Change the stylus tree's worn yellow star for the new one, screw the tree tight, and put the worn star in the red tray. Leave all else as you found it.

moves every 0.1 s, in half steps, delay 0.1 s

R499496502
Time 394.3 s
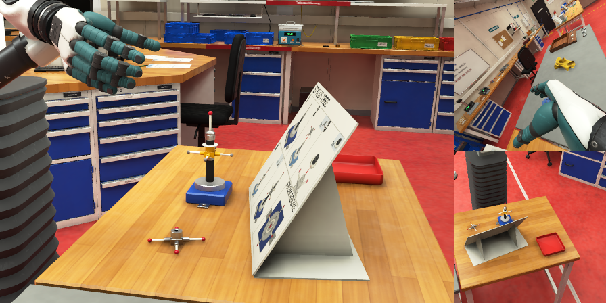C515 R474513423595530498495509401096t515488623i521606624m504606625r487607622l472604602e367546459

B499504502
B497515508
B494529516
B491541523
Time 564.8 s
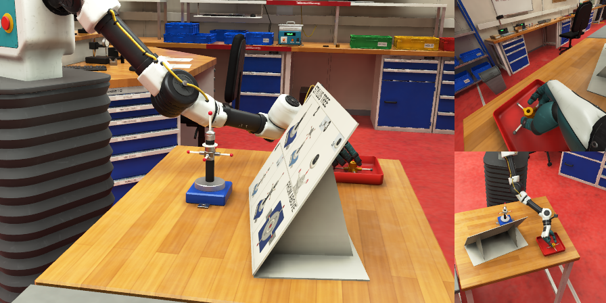C515 R585593584568568528538500408039t515510625i515585626m507544568r490543559l478541554e468551568

R473416498m499500505r500497504
R454410497t500489498m499500503r500499504l500500503
R435412497m500500502r500501503l500500502
R427420497r500500502
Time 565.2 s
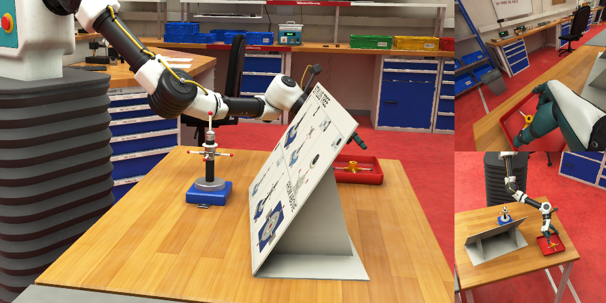C515 R578577584568568528538500407072t515488623i515605624m506543573r490540564l478540558e467547553

R434436498500500500500r500500502
R449452500
R469472501
hold
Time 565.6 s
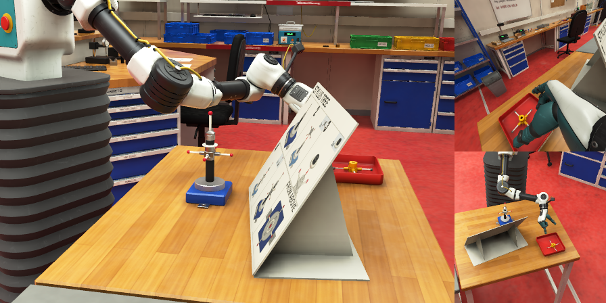C515 R568568583568568528538500408071t515488623i515605624m507543574r490540566l478539559e466540540

hold
hold
hold
hold
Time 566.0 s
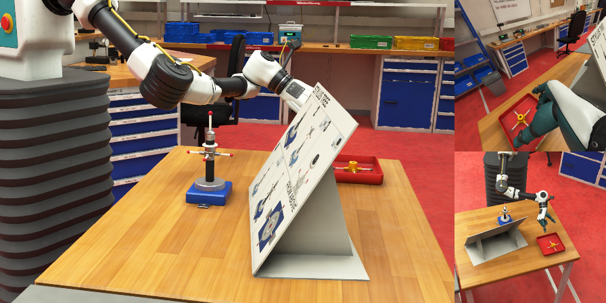C515 R568568583568568528538500407071t515488623i515605624m507543574r490540566l478539559e466539539

hold
hold
hold
hold
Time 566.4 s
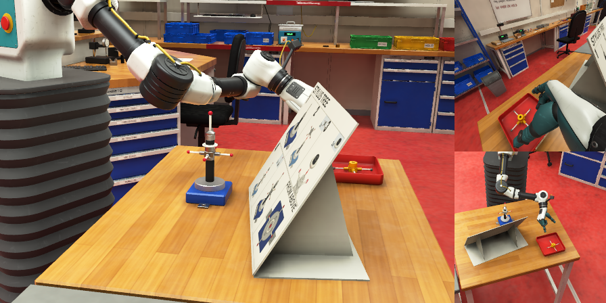C515 R568568583568568528538500407071t515488623i515605624m507543574r490540566l478539559e466539539

hold
hold
hold
hold
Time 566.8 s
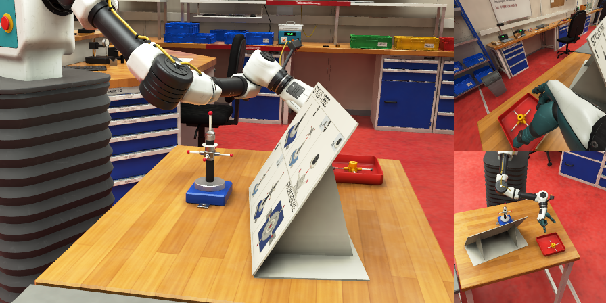C515 R568568583568568528538500407071t515488623i515605624m507543574r490540566l478539559e466539539

done
